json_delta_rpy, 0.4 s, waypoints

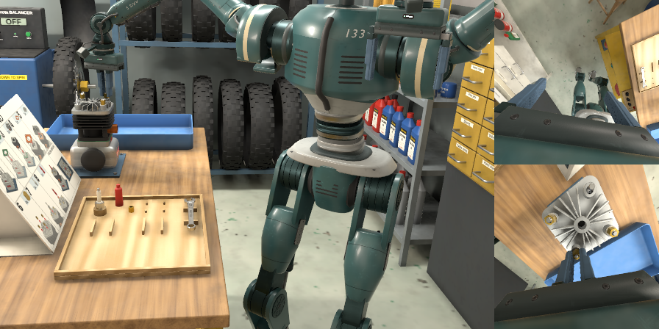R 133 -714 233, 0 0 -100, 28 -96 0, 12. L 345 233 440, 0 0 -100, 0 -100 0, 110. Base. Camera 1278 451 617, -81 -46 -36, -51 86 3

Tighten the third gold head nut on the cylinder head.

{"right": {"position": {"x": -0.6, "y": 0.9, "z": -2.0}, "rotation": {"roll": 0.3, "pitch": 0.8, "yaw": -25.7}, "grip": 0.25}, "left": {"position": {"x": 0.1, "y": -0.1, "z": -0.2}}}
